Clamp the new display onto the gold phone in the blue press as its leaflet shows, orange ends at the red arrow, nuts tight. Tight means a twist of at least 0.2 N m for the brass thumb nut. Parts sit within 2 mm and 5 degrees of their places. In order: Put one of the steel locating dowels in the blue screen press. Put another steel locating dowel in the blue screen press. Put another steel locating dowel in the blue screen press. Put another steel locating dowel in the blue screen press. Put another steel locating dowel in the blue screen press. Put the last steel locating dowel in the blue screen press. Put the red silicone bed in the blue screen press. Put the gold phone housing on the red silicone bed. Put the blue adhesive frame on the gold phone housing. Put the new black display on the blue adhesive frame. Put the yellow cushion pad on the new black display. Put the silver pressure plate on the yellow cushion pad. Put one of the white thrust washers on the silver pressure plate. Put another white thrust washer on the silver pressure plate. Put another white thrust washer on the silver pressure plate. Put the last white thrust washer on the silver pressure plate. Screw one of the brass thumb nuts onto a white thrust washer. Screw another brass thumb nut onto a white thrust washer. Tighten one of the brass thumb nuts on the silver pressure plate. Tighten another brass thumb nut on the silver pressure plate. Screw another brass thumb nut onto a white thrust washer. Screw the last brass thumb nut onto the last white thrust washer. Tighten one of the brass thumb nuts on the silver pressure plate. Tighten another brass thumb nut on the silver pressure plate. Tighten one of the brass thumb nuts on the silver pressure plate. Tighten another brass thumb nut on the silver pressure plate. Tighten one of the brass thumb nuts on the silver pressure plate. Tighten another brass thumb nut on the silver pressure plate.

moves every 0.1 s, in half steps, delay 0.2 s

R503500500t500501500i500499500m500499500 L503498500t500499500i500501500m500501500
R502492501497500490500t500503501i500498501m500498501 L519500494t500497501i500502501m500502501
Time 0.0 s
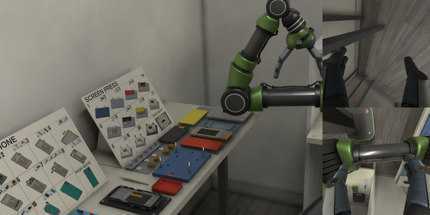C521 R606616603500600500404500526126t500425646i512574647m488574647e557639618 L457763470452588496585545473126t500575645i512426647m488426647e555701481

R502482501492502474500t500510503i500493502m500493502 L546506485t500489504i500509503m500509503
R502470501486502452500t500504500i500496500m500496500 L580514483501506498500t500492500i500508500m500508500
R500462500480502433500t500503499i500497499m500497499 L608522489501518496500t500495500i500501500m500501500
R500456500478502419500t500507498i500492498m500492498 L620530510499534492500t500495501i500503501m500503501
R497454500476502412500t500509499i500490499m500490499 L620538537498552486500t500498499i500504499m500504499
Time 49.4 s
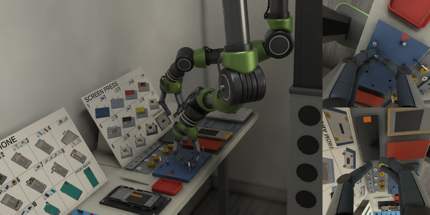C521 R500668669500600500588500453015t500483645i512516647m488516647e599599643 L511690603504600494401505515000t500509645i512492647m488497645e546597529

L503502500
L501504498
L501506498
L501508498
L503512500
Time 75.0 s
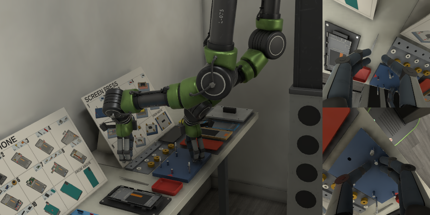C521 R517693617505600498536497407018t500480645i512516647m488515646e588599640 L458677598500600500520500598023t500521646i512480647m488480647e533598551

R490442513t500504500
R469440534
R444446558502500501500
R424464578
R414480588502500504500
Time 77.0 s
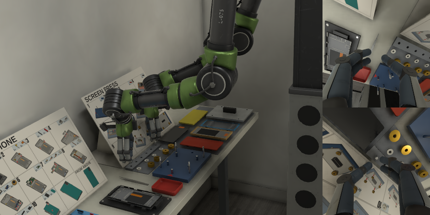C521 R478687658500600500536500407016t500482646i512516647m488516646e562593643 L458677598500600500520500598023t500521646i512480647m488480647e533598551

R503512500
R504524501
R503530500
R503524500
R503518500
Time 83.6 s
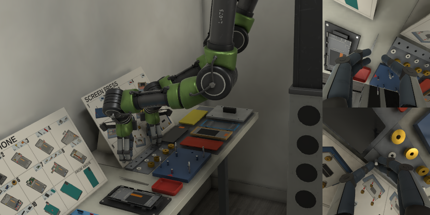C521 R479694658500600500536500407006t500488645i512512646m488512646e558591643 L458678598500600500520500598023t500521646i512480647m488480647e533598551

Rt500499500i500500499m500495500
Rt500501499i500498499m500499500
Rt500505498i500496498m500499499
Rt500507497i500495498m500498498
hold
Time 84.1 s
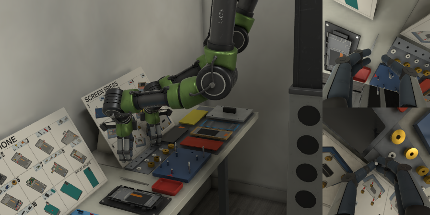C521 R479694658500600500536500407001t500491646i512510647m488506646e558591643 L458678598500600500520500598023t500521646i512480647m488480647e533598551

Ri500494498
Rt500504499
Ri500493498
hold
hold
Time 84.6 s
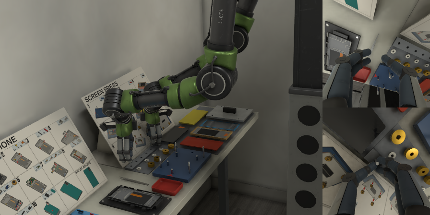C521 R479694658500600500536500407000t500493645i512511647m488505645e558591643 L458677598500600500520500598023t500521646i512480647m488480647e533598551

R502484501
R503468500
R508448496500502500500
R521434488500508500500
R544430471500518500500
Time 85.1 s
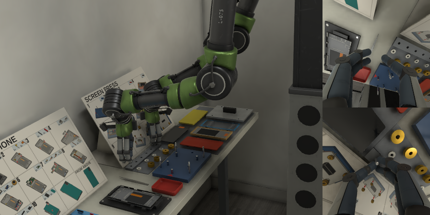C521 R479691658500600500536500407000t500493645i512510647m488505645e562593643 L458678598500600500520500598023t500521646i512480647m488480647e533598551

R572436451500530500500
R591456438500538500500
R600476433500544500500
R603494432501546498500
R602506434500544497500
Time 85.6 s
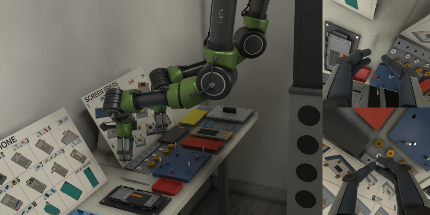C521 R491678649499600500519500402000t500493645i512510647m488505645e578597642 L458677598500600500520500598023t500521646i512480647m488480647e533598551

R593524440500540497500
R580540447498534499500
R555548464498524499500
R534548478498514499500
R514534491
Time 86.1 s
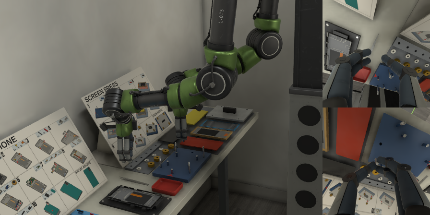C521 R510682636500600500490500401000t500493645i512510647m488505645e587598642 L458677598500600500520500598023t500521646i512480647m488480647e533598551

R508522496500504500500
hold
hold
R503500500
hold
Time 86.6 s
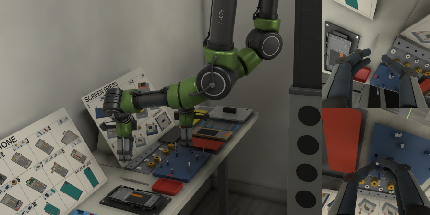C521 R512688634500600500485500401000t500493645i512510647m488505645e585598641 L458678598500600500520500598023t500521646i512480647m488480647e533598551

hold
R503500500496500499500
R506502502490500497500
R510504503485500496500
R510504503488500496500
R509504502492500497500
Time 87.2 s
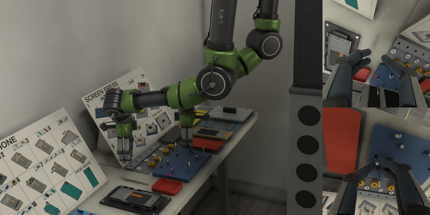C521 R513689634501600496485496401000t500493645i512510647m488505645e586598642 L458678598500600500520500598023t500521646i512480647m488480647e533598551

R504504501
R503504500
hold
R503502500
R503502500
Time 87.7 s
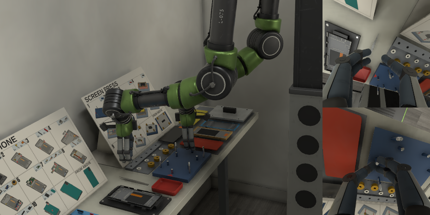C521 R514690634503600492485493401000t500493645i512510647m488505645e586598642 L458677598500600500520500598023t500521646i512480647m488480647e533598551

R503502500
R502502501
R500504500
R502506501
R502508501
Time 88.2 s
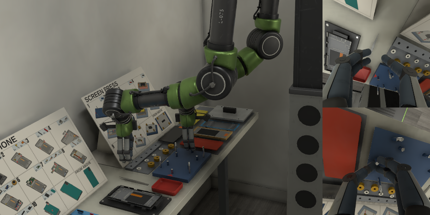C521 R514691634503600492485493401000t500493645i512510647m488505645e586598642 L458677598500600500520500598023t500521646i512480647m488480647e533598551

R503510500
R503510500t500503499i500492497
R503508500
hold
R503498500
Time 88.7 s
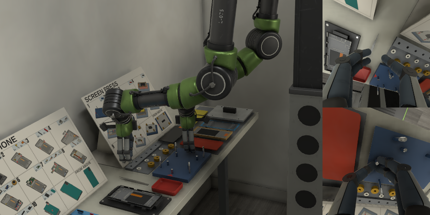C521 R514692634503600492485493401000t500493645i512510647m488505645e585598642 L458677598500600500520500598023t500521646i512480647m488480647e533598551

hold
hold
hold
R502500501
hold
Rt500502499i500495498
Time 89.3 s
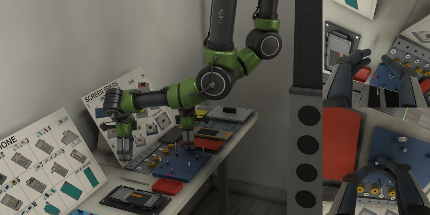C521 R514692634503600492485493401000t500493645i512510647m488505645e585598642 L458678598500600500520500598023t500521646i512480647m488480647e533598551

Rt500501500i500499500
Rt500499500i500501500m500501500
Rt500497500i500502500m500503500
Rt500495500i500503499m500504500
Rt500492500i500505499m500506500
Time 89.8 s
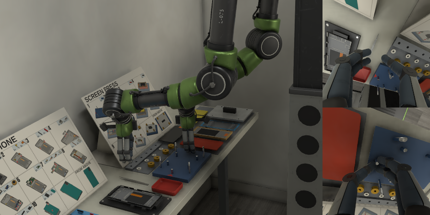C521 R514692634503600492485493401000t500493645i512512648m488505645e585598642 L458678598500600500520500598023t500521646i512480647m488480647e533598551

Rt500490500m500507501
Rt500491501i500502500m500507502
R501500498t500493500
Rt500495501
R503496500
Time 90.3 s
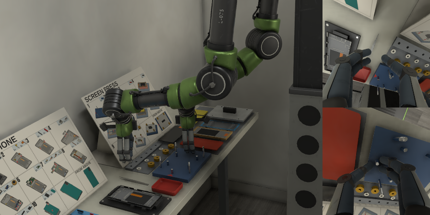C521 R514692634503600492485493401015t500483645i512516647m488514646e585598642 L458677598500600500520500598023t500521646i512480647m488480647e533598551

R502482501t500498501m500501500
R504472505t500494500i500505500m500506500
R510472513502506501500t500497500
R519482524503514502500t500497500i500506500m500507500
R527490538504522501500t500493500i500510500m500510500
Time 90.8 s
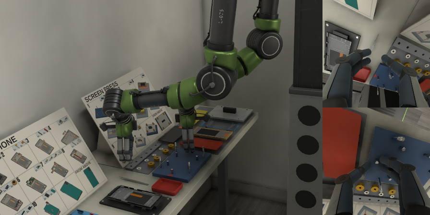C521 R514689635503600492484493401024t500477646i512518647m488518647e587599642 L458678598500600500520500598023t500521646i512480647m488480647e533598551

R532496547506528502500t500496500i500506500m500506500
R533498552506530502500t500489500i500512500m500512500
R535500554507530500500t500496500i500505500m500505500
R535500554507530500500t500490500i500511500m500511500
R532502547507528500500t500496500i500504500m500504500
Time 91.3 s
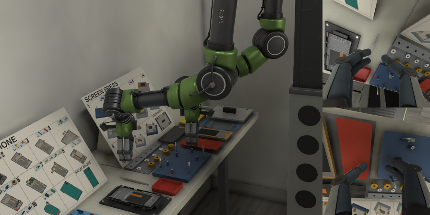C521 R519688642500600495470495405041t500470646i512529647m488528647e592599644 L458677598500600500520500598023t500521646i512480647m488480647e533598551

R524502535506520499500t500489500i500511500m500511500
R518504523504514501500t500496500i500504500m500505500
R510502513503508500500t500489500i500511500m500511500
R507502508
R504500505
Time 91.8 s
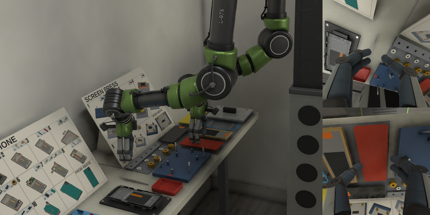C521 R525688652500600499453499412065t500458646i512540647m488541647e596599644 L458677598500600500520500598023t500521646i512480647m488480647e533598551

R503500502500502500500
hold
hold
R503514500
R502526497502500501500
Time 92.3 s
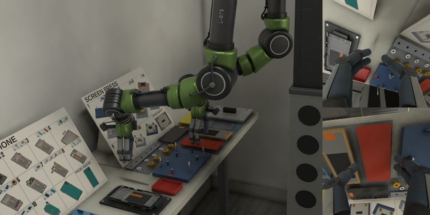C521 R526689653500600500451500413081t500450646i512548647m488548647e596599644 L458677598500600500520500598023t500521646i512480647m488480647e533598551

R502530497
R502524497
R503518500
R503512500
R502508501
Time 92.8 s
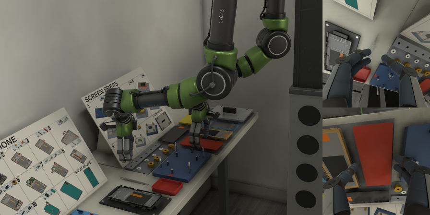C521 R526693652500600500451500413081t500450646i512548647m488548647e594599644 L458677598500600500520500598023t500521646i512480647m488480647e533598551

R500504500
hold
hold
hold
Rt500504500i500496500m500495500
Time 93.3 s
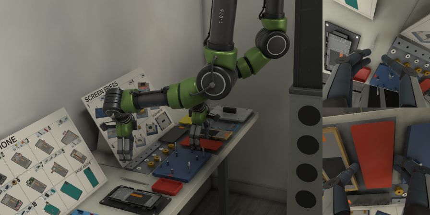C521 R526695653500600500451500413081t500450646i512548647m488548647e593599644 L458677598500600500520500598023t500521646i512480647m488480647e533598551

hold
Rt500504500i500496500
Rt500504500i500496500m500495500
Rt500504500i500496500m500500499
Rt500502500i500499500m500499500
Rt500504500i500498500m500497500
hold
Rt500504500i500497500m500496500
Ri500496500
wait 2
R503492500
R503482500
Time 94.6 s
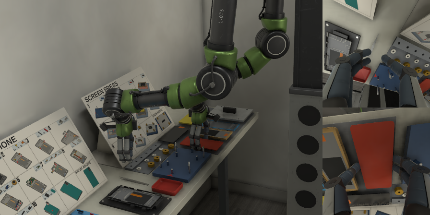C521 R526695652500600500451500413072t500455646i512544647m488544647e593599644 L458677598500600500520500598023t500521646i512480647m488480647e533598551

R501460496500496500500
R498440489500488500500
R493432480500476500500
R487434470500466500500
R484450465500458500500
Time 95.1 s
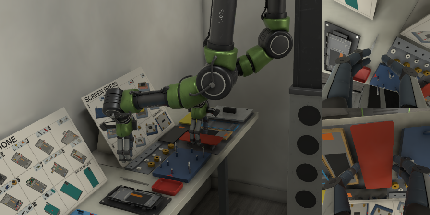C521 R526688652500600500454500411072t500455646i512544647m488544647e596599644 L458678598500600500520500598023t500521646i512480647m488480647e533598551

R482464461500456500500
R482476461500454500500
R482482461500454500500
R482488461500454500500
R480492460500454500500
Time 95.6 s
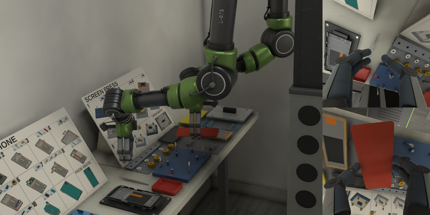C521 R521679643500600500487500401072t500455646i512544647m488544647e599599645 L458678598500600500520500598023t500521646i512480647m488480647e533598551

R482496461500454500500
R480498463500454500500
R480500463499454502500
R482500461499454502500
R482498461499454502500
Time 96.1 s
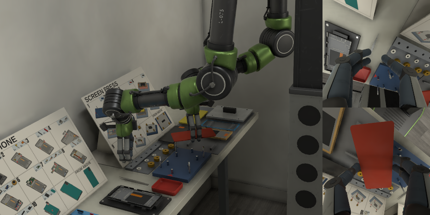C521 R517678636500600501518501402072t500455646i512544647m488544647e599599645 L458677598500600500520500598023t500521646i512480647m488480647e533598551

R482498461500454500500
R480500463500456500500
R483502462500456500500
R483504462499454502500
R483506462499454502500
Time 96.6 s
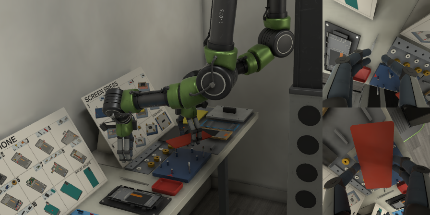C521 R512678627500600501550500414072t500455646i512544647m488544647e597599645 L458677598500600500520500598023t500521646i512480647m488480647e533598551

R482510464499454502500
R482516464500456500500
R482524464500456500500
R483532462500458500500
R489538472499466502500
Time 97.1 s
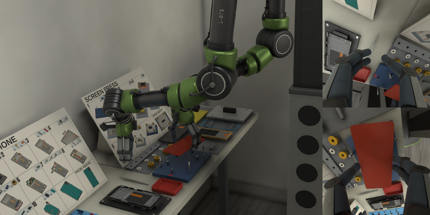C521 R507681619500600501578500438072t500455646i512544647m488544647e595599644 L458677598500600500520500598023t500521646i512480647m488480647e533598551

R493540482499478502500
R497532490
R499520494499494502500
hold
hold
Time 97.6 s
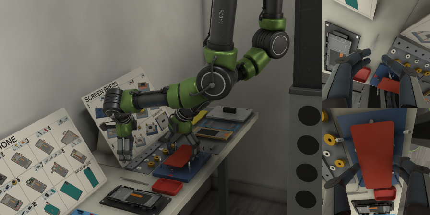C521 R505688615500600500588500452072t500455646i512544647m488544647e592599642 L458677598500600500520500598023t500521646i512480647m488480647e533598551

hold
R502500501
R502504501
R503506500
R503506500
R503506500
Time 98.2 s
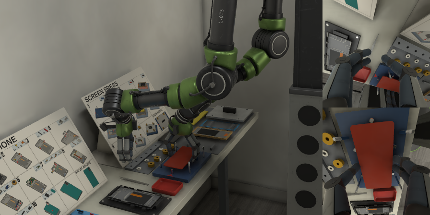C521 R505690615499600500588501452072t500455646i512544647m488544647e591599642 L458678598500600500520500598023t500521646i512480647m488480647e533598551

hold
R503504500
R503506500
R501508498
R501508498
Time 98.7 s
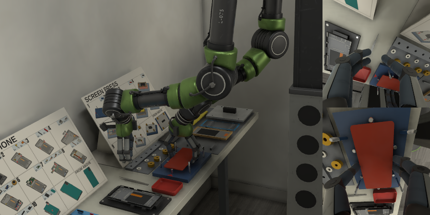C521 R506691615499600500588501452072t500455646i512544647m488544647e591599642 L458677598500600500520500598023t500521646i512480647m488480647e533598551

R500506500
R502504501
R502504501
R503502500
R503498500
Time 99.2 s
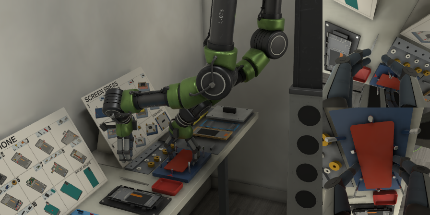C521 R505693615499600500588501452072t500455646i512544647m488544647e590599642 L458677598500600500520500598023t500521646i512480647m488480647e533598551

hold
hold
hold
hold
hold
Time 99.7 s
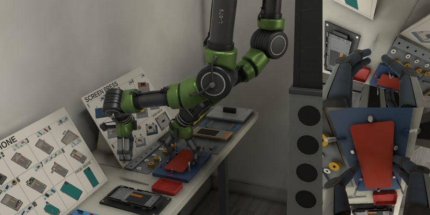C521 R505692615499600500588500452072t500455646i512544647m488544647e590599642 L458678598500600500520500598023t500521646i512480647m488480647e533598551

Ri500497500
Rt500502500i500499500m500498500
Rt500499500i500501500m500501500
Rt500498500i500502500m500502500
Rt500497500i500503500m500503500
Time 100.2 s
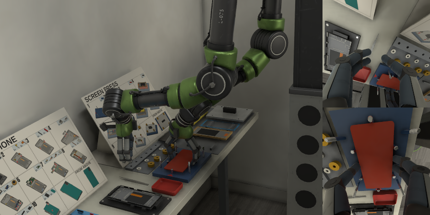C521 R505692614499600500588501452072t500454646i512544647m488544647e590599642 L458677598500600500520500598023t500521646i512480647m488480647e533598551

hold
Ri500502500m500502500
R503494500
R503486500m500501500
R504466505500504500500
R509446512500508500500
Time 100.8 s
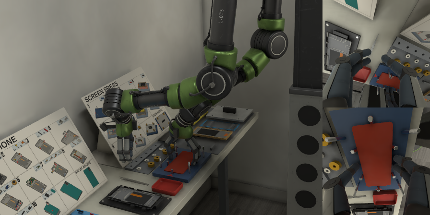C521 R505692614499600500588501452078t500451646i512547647m488547647e591599642 L458678598500600500520500598023t500521646i512480647m488480647e533598551

R515436526500520500500
R526440542500532500500
R530454553500542500500
R534470558500544500500i500501500m500501500
R534482561501546498500
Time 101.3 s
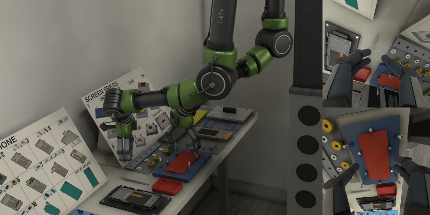C521 R508681619499600500581501441078t500451646i512547647m488547647e598599646 L458678598500600500520500598023t500521646i512480647m488480647e533598551

R534490561501546498500
R533496560501546498500
R533500560500546500500
R533502560502546501500
R533500560502546501500t500499500
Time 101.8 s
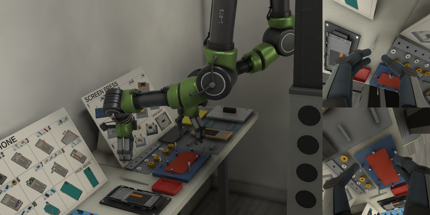C521 R515678631500600500559500419079t500451646i512548647m488548647e603598647 L458677598500600500520500598023t500521646i512480647m488480647e533598551

R533500560501546498500
R534500561501546498500
R534500561501546498500
R534498561500546500500
R533498560500546500500
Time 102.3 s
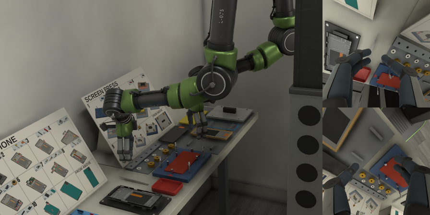C521 R522678644500600500528500404080t500451646i512548647m488548647e607598647 L458677598500600500520500598023t500521646i512480647m488480647e533598551

R534498558500546500500i500501500m500501500
R534500558503546500500
R534500558503546500500
R533504560503546500500
R533508560500546500500
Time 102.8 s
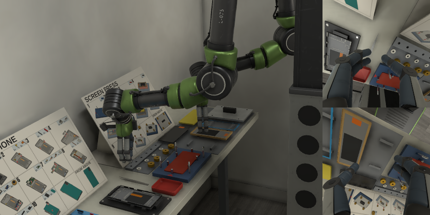C521 R529678658500600500490500400080t500451646i512548647m488548647e611597645 L458677598500600500520500598023t500521646i512480647m488480647e533598551

R532518557500544500500
R532530554501542498500
R525538544501534498500
R517542530501524498500
R511536516
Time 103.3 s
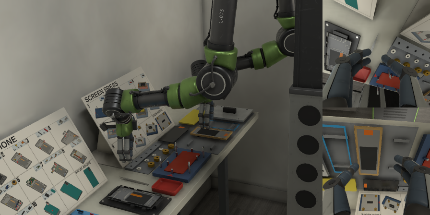C521 R536681670500600499461499408080t500451646i512548647m488549647e610598642 L458677598500600500520500598023t500521646i512480647m488480647e533598551

R507524508502506501500
R503512502
hold
hold
hold
